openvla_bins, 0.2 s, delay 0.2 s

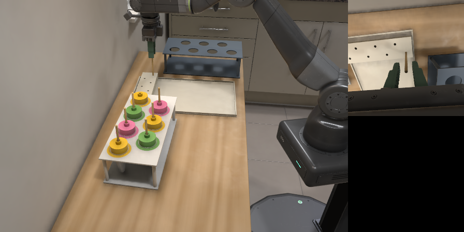R -87 -248 1338, 0 80 60, 13 -59 79, 24. Base. Camera 737, -1 -80 -60

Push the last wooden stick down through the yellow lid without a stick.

128 128 128 128 128 128 8 128 128 128
